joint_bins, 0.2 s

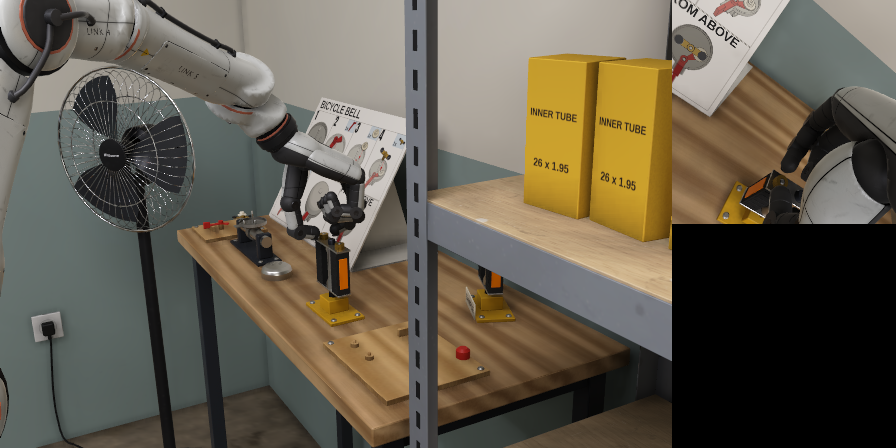R joints -16 22 90 -48 51 47, 736 118 118, 0 0 -100, 91 -41 0, 7, tips 24 46 155, 25 87 157, 9 62 106, -14 57 94, -31 56 84. Torso joints 441. Camera -137 -647 506, 73 62 -30, 64 -77 -4

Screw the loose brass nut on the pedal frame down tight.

136 122 137 155 102 106 12 128 128 128 128 128 128 128 128 128 128 128 128 128 128 128 128
